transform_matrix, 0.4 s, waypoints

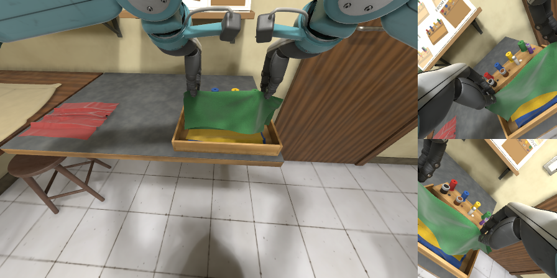R 584 -110 186, 8 0 -100, 100 1 8, 0, tips 16 40 124, 22 54 125, 4 53 124. L 582 65 186, 8 0 -100, -100 -1 -8, 0, tips 16 -40 124, 21 -54 125, 4 -53 124. Base. Head 4 46. Camera 260 6 352, 69 5 -72, 7 -100 0
right matrix: -0.012 0.997 0.076 0.584 1.000 0.012 0.000 -0.110 -0.001 0.076 -0.997 0.186; gripper: 0.000; thumb: 0.016 0.040 0.124; index: 0.022 0.054 0.125; middle: 0.004 0.053 0.124
left matrix: 0.010 -0.997 0.076 0.582 -1.000 -0.010 -0.001 0.065 0.002 -0.076 -0.997 0.186; gripper: 0.000; thumb: 0.016 -0.040 0.124; index: 0.021 -0.054 0.125; middle: 0.004 -0.053 0.124
base: 0.000 0.000 0.000
head: 0.071 0.804

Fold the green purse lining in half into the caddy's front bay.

right matrix: -0.010 1.000 0.025 0.580 1.000 0.010 0.004 -0.110 0.004 0.025 -1.000 0.158; thumb: 0.017 0.041 0.123; index: 0.021 0.052 0.125; middle: 0.004 0.052 0.124
left matrix: 0.010 -1.000 0.026 0.578 -1.000 -0.010 0.005 0.066 -0.004 -0.026 -1.000 0.159; thumb: 0.017 -0.041 0.124; index: 0.021 -0.052 0.124; middle: 0.004 -0.052 0.123
